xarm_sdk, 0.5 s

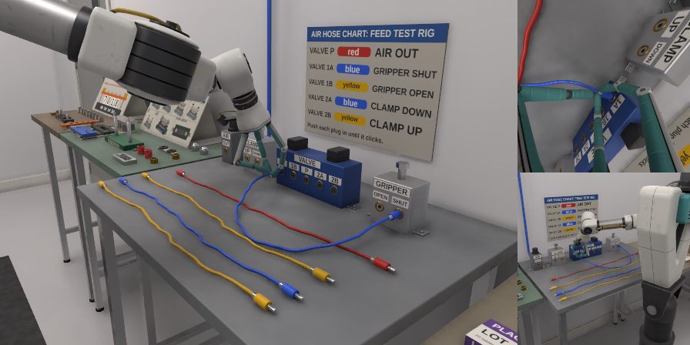R 732 -333 894, 41 -10 -90, 88 -22 43, 23, tips 0 -27 168, 10 -9 193, -6 -11 192. Base. Camera -113 -937 1227, 75 58 -31, 61 -79 -1
arm.set_servo_cartesian([731.7, -333.1, 894.0, 154.8, -0.1, 75.9])
arm.set_gripper_position(110)
arm.move_thumb(0.0, -26.7, 167.6)
arm.move_index(9.5, -9.3, 192.9)
arm.move_middle(-6.4, -11.4, 191.8)
base.move(0.0, 0.0, 0.0)

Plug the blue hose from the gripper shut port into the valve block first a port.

arm.set_servo_cartesian([761.4, -341.4, 899.1, 154.2, -0.2, 75.8])
arm.set_gripper_position(105)
arm.move_thumb(0.0, -27.0, 167.4)
arm.move_index(-11.6, -3.6, 187.1)
arm.move_middle(13.0, -4.4, 187.1)
base.move(-0.2, 0.1, 0.0)
